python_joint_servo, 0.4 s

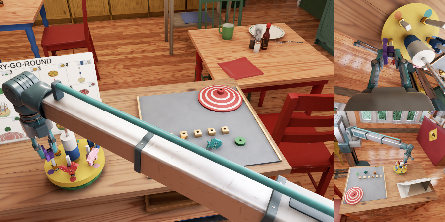R joints 39 96 246 246 0 -96 21, 785 -597 1001, 0 0 -100, -87 -50 0, 24. Torso joints 643. Base. Camera 526 73 1649, -13 -77 -63, -98 18 -1
arm.servo_j([0.682, 1.672, 0.246, 0.246, -0.001, -1.676, 0.368])
arm.gripper.move(0.024)
torso.move(0.643)
base.move(0.000, 0.000, 0.000)

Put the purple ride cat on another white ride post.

arm.servo_j([0.682, 1.633, 0.244, 0.245, 0.000, -1.636, 0.368])
arm.gripper.move(0.014)
